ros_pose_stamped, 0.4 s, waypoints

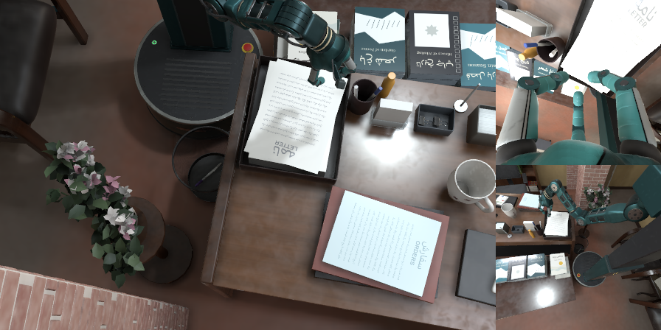R 378 465 972, -4 11 -99, -17 -98 -11, 36, tips 0 -27 152, 23 13 152, -22 13 152. Camera 992 368 2159, -29 -6 -96, -9 100 -4
pose: {position: {x: 0.3779, y: 0.4654, z: 0.9721}, orientation: {x: -0.994, y: 0.086, z: 0.026, w: 0.055}}
gripper: {position: 0.0357}
thumb: {thumb_x: 0.0000, thumb_y: -0.0266, thumb_z: 0.1522}
index: {index_x: 0.0226, index_y: 0.0131, index_z: 0.1524}
middle: {middle_x: -0.0223, middle_y: 0.0129, middle_z: 0.1524}

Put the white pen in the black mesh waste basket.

pose: {position: {x: 0.3747, y: 0.5358, z: 0.9372}, orientation: {x: -0.996, y: 0.053, z: 0.023, w: 0.060}}
gripper: {position: 0.0358}
thumb: {thumb_x: 0.0000, thumb_y: -0.0267, thumb_z: 0.1522}
index: {index_x: 0.0224, index_y: 0.0136, index_z: 0.1524}
middle: {middle_x: -0.0225, middle_y: 0.0127, middle_z: 0.1524}
